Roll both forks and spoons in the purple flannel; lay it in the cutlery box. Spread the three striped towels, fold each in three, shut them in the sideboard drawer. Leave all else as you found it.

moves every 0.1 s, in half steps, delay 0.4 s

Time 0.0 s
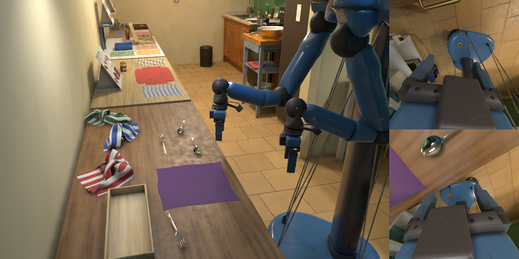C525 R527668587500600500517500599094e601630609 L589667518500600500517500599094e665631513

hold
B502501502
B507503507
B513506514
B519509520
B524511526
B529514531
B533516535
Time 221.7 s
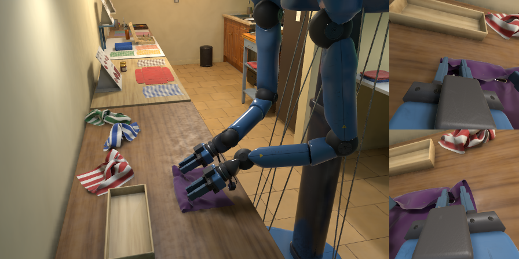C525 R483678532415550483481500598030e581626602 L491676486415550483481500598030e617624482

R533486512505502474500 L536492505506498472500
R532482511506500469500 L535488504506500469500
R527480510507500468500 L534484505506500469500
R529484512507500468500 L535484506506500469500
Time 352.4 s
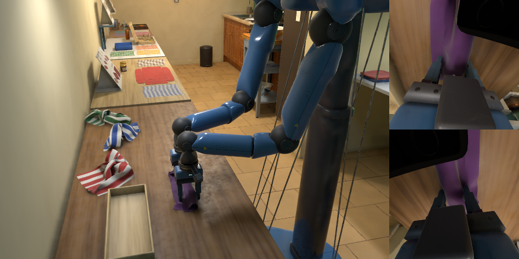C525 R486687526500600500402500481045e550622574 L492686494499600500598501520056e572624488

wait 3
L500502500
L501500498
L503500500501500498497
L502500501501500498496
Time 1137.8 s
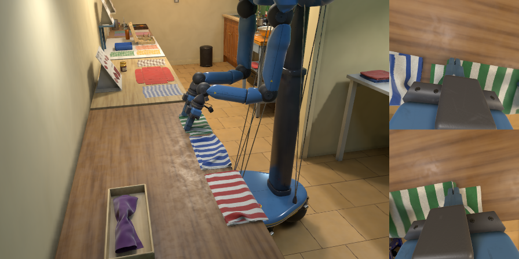C525 R482684690460591492480500598002e573633737 L487684640460591492480500598002e590632633

L500502500
hold
hold
R499502502501500498540 L501502498501500498540
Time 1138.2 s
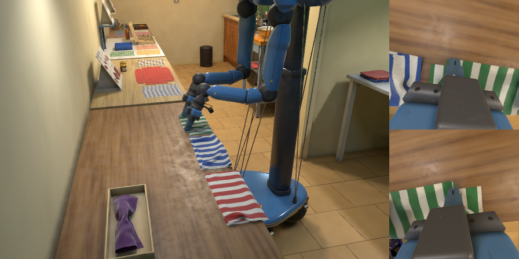C525 R482685690460591492480500598002e573633737 L487685641460591492480500598002e590632633

R499502504501500498540 L501502496501500498540
R498502509500500500540 L502502491498500499540
R499500512500500500540 L503500490498500499536
R498500513500500500533 L504500488500500500500
R498502513 L502502487
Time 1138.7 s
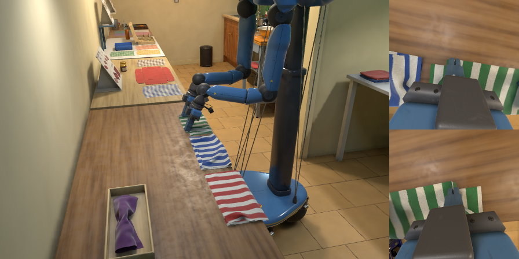C525 R482685690460592492480500598002e573633737 L487685640460591493480499598010e590632633

R498502513 L502502487
R498502513 L502502487
R498502509 L502502491
R498502506 L500500493
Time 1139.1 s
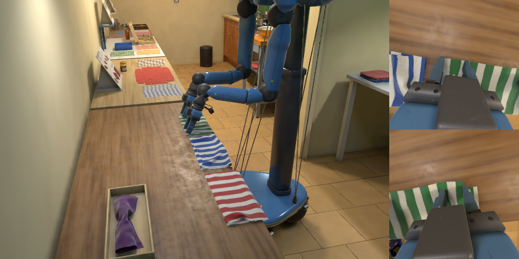C525 R481685693460591492480500598046e574633737 L488685638460591492481500598046e590632633

hold
hold
hold
hold
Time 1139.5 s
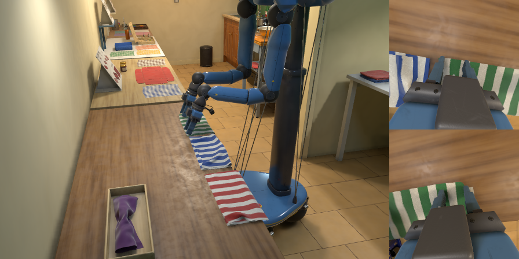C525 R481685695460591492480500598045e574633738 L488685636460591492481500598046e591632633

R500500500
R499498502 L500496500
R500492503 L500490500
R502484501 L501484498
R504474501 L503474500
R509466502499500502500 L509466502499500502500
R524456505500500503500 L527456508
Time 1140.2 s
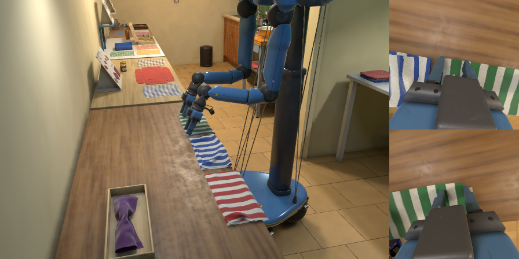C525 R481685695460591492480500598046e575633738 L488685635460591492481500598046e591633633

R538448506500500503500 L545448514499500504500
R551446508499500504500 L558446519
R558448509499500504500 L566450519499500504500
R557456508499500504500 L564456518499500504500
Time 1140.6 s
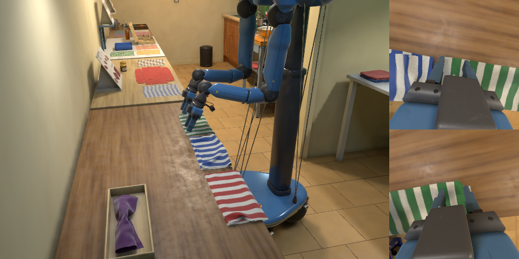C525 R482679696460591492480500598046e577633739 L490679636460591492481500598046e594633632

R552466507 L561466518500500503500
R548474506500500503500 L557474518500500503500
R542480504499500504500 L549480514499500504500
R532488501 L536488512
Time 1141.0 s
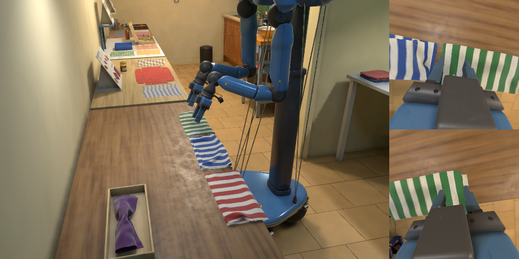C525 R494667697457590492480500598046e586632745 L503667639456590491481500598046e607632630

R519494502 L522494507
R507498500 L510498503
hold
hold
